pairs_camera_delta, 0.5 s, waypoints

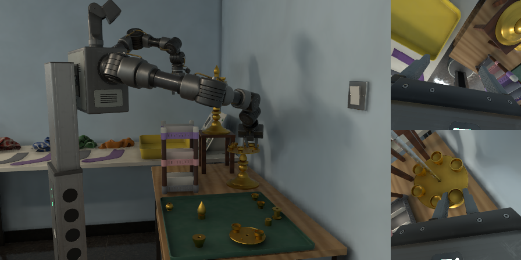R 265 67 1582, 16 65 74, 97 4 -24, 31. L -106 -223 2016, 0 99 16, 51 14 -85, 110. Base. Camera 545, 0 -99 -16

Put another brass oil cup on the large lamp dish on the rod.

R: position x=+10 y=+5 z=+23 rotation rx=+0.0 ry=+0.4 rz=-0.1 grip=-31 | L: position x=+0 y=+0 z=+0 rotation rx=-0.1 ry=+0.0 rz=+0.1 | base forward=+0 left=+0 turn_left=+0.0
